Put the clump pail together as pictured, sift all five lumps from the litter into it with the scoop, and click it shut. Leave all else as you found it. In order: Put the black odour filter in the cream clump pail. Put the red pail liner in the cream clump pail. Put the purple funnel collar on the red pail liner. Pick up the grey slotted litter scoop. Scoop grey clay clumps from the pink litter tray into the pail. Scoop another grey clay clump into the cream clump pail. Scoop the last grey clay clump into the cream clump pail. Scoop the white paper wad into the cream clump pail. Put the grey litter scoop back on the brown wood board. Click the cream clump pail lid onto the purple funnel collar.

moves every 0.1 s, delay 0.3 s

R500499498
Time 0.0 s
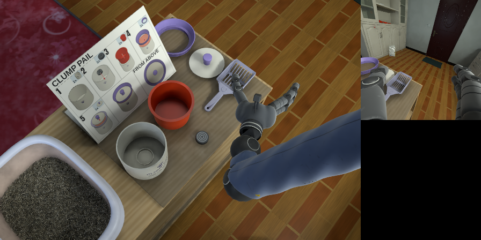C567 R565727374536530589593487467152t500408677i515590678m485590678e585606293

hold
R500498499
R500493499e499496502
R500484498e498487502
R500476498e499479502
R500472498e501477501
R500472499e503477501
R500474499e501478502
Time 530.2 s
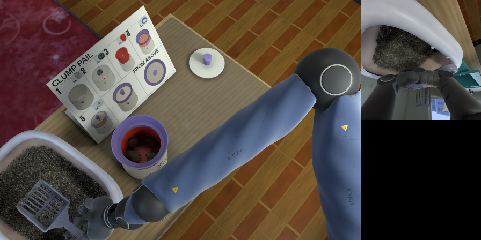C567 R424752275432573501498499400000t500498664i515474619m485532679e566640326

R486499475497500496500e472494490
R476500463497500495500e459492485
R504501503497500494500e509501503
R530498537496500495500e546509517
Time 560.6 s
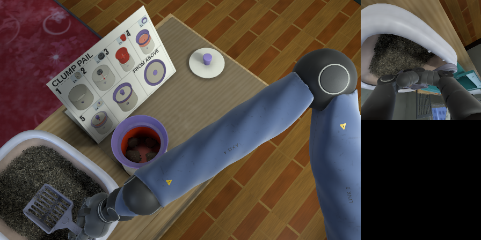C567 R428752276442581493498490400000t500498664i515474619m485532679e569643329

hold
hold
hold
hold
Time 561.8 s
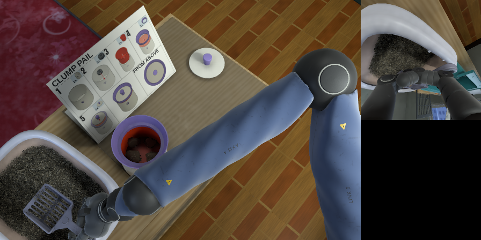C567 R428752276442581493498490400000t500498664i515474619m485532679e569643329

hold
hold
hold
hold
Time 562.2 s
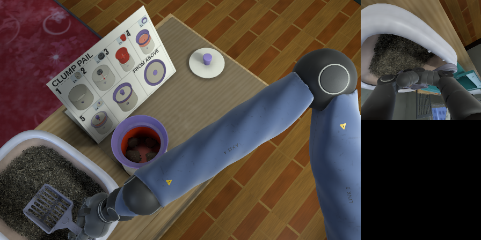C567 R428752276442581493498490400000t500498664i515474619m485532679e569643329

hold
hold
hold
hold
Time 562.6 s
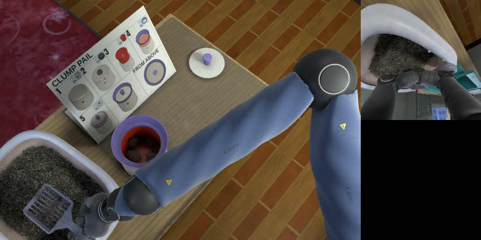C567 R428752276442581493498490400000t500498664i515474619m485532679e569643329

hold
hold
hold
hold
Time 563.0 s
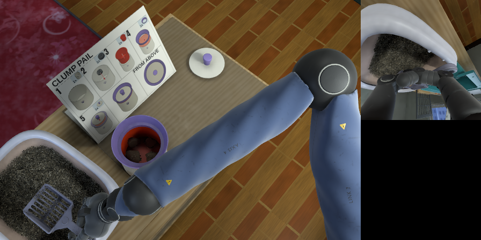C567 R428752276442581493498490400000t500498664i515474619m485532679e569643329

hold
hold
hold
hold
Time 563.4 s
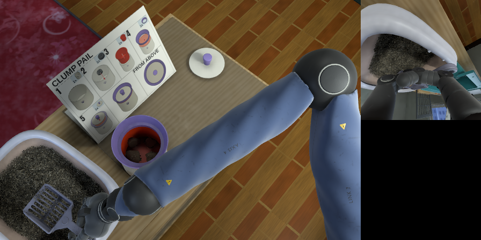C567 R428752277442581493498490400000t500498664i515474619m485532679e569643329

hold
hold
hold
hold
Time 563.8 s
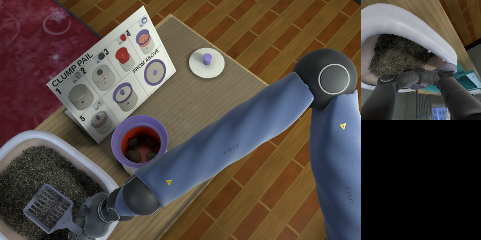C567 R428752276442581493498490400000t500498664i515474619m485532679e569643329

hold
hold
hold
hold
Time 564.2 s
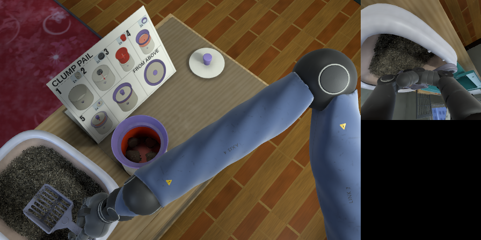C567 R428752276442581493498490400000t500498664i515474619m485532679e569643329

hold
hold
hold
hold
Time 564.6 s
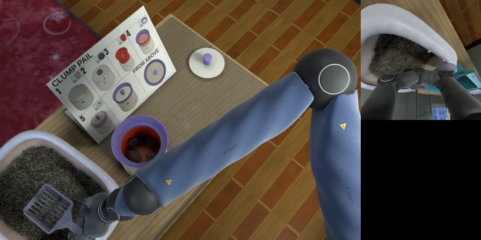C567 R428752276442581493498490400000t500498664i515474619m485532679e569643329

hold
hold
hold
hold
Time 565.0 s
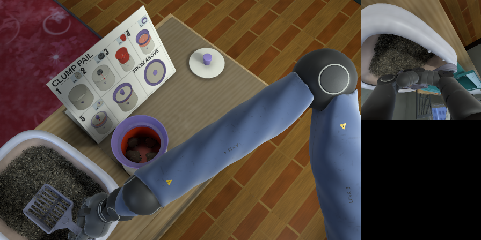C567 R428752276442581493498490400000t500498664i515474619m485532679e569643329

hold
hold
hold
hold
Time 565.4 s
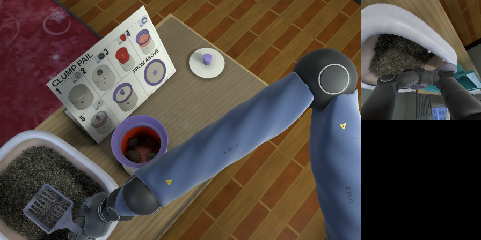C567 R428752276442581493498490400000t500498664i515474619m485532679e569643329

hold
hold
hold
hold
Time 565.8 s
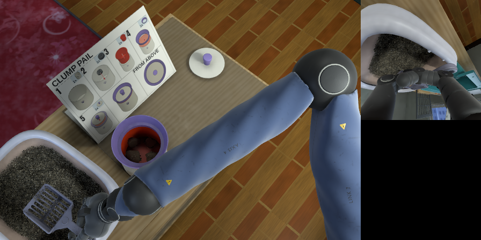C567 R428752277442581493498490400000t500498664i515474619m485532679e569643329

hold
hold
hold
hold
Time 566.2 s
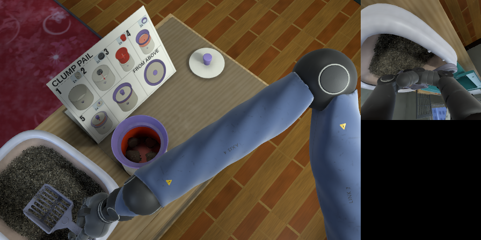C567 R428752277442581493498490400000t500498664i515474619m485532679e569643329

hold
hold
hold
hold
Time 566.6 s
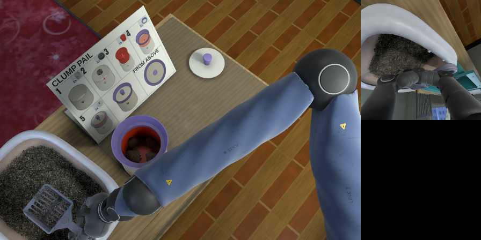C567 R428752277442581493498490400000t500498664i515474619m485532679e569643329

hold
hold
hold
hold
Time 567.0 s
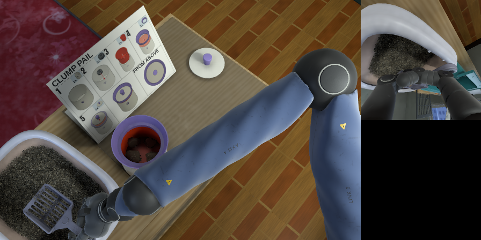C567 R428752276442581493498490400000t500498664i515474619m485532679e569643329

hold
hold
hold
hold
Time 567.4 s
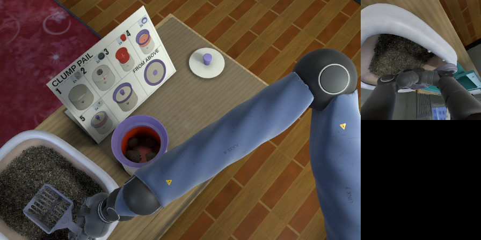C567 R428752276442581493498490400000t500498664i515474619m485532679e569643329

hold
hold
hold
hold
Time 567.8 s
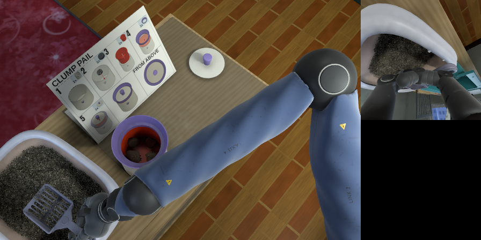C567 R428752276442581493498490400000t500498664i515474619m485532679e569643329

hold
hold
hold
hold
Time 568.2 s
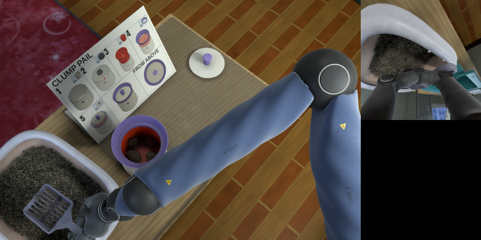C567 R428752276442581493498490400000t500498664i515474619m485532679e569643329

hold
hold
hold
hold
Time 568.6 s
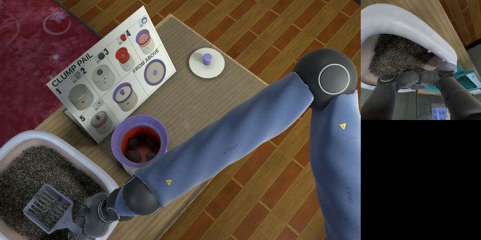C567 R428752276442581493498490400000t500498664i515474619m485532679e569643329

hold
hold
hold
hold
